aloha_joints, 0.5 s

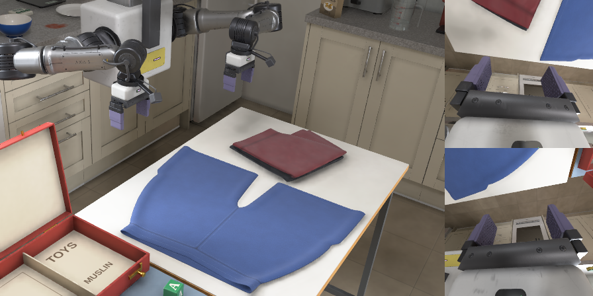R joints 145 74 -130 107 107 -99 27, 423 -459 251, 0 0 -100, 3 -100 0, 94. L joints 104 15 -86 93 104 -97 80, 486 -13 234, 0 0 -100, 0 -100 0, 94. Torso joints 293. Base. Camera 1358 -1506 969, -45 74 -50, 83 56 8
[1.812, 0.254, -1.499, 1.624, 1.814, -1.688, 1.394, 1.00, 2.532, 1.292, -2.268, 1.861, 1.861, -1.736, 0.470, 1.00, 0.293, 0.000, 0.000, 0.000]

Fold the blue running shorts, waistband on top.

[1.813, 0.253, -1.499, 1.622, 1.814, -1.688, 1.393, 1.00, 2.456, 1.113, -2.257, 1.860, 1.943, -1.607, 0.512, 1.00, 0.292, 0.001, -0.027, -0.073]
